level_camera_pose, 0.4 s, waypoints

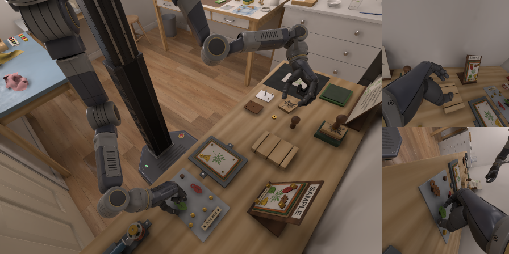R -112 665 200, 49 82 -30, 51 0 86, 20, tips 15 22 125, 15 71 126, 6 43 74, -9 40 66, -22 39 59. L 301 483 486, -55 60 -58, -72 0 69, 40, tips 15 -20 124, 24 -74 126, 7 -75 126, -10 -40 66, -22 -39 60. Base. Camera 1484, -9 77 63, 99 11 0
R472666300549582470551500586020t500500500i500500500m500500500r500500500l500500500 L575621371445560442428500569040t500500500i500500500m500500500r500500500l500500500 B500500500

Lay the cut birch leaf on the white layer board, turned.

R472667300549582470551500586010t500507500i500492500l500500499
